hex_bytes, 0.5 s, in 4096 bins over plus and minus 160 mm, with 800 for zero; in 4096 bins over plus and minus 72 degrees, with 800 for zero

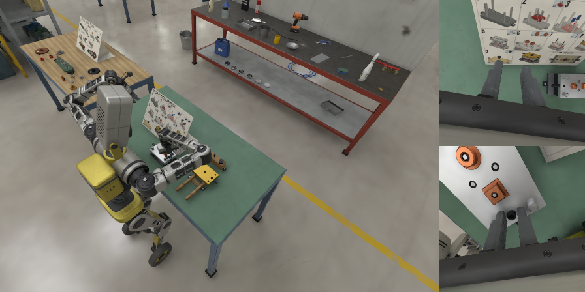R -242 1166 864, 0 100 0, 89 0 45, 18. L -466 937 1152, 40 87 30, 59 0 -81, 28. Base. Camera 2108, 5 77 64, 100 -7 0

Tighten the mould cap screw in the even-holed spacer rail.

8057FF8007FC800169D6D800800800800800800BFD800800800
